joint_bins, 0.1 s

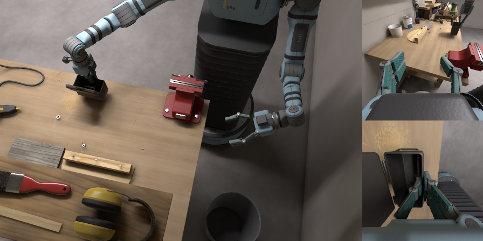R joints 35 53 53 43 -100 -117, 367 -571 94, 1 3 -100, -100 3 0, 2. L joints 32 7 83 71 -83 -60, 518 49 201, 31 -89 -34, -94 -33 0, 84. Torso joints 440. Camera 971 -57 1329, -37 -7 -93, -21 98 1

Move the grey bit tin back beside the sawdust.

130 130 120 129 132 120 0 128 128 128 128 128 128 178 128
